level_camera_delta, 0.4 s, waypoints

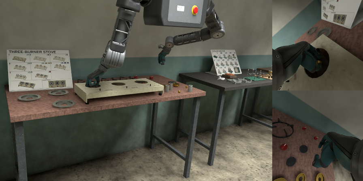R 226 314 1933, 0 100 -1, -25 1 97, 16, tips 17 25 106, 17 69 107, 6 43 74, -10 41 66. L -265 434 1521, 0 100 1, 92 0 39, 19, tips 15 -30 124, 24 -64 125, 6 -63 125, -10 -40 66. Base. Camera 490, 2 27 96, 100 -6 0

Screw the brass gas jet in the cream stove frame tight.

R500500500500500500501t500500500i500500500m500500500r500500501 L500500501500500500491t500497500i500506500m500507500r500500500 B500500500
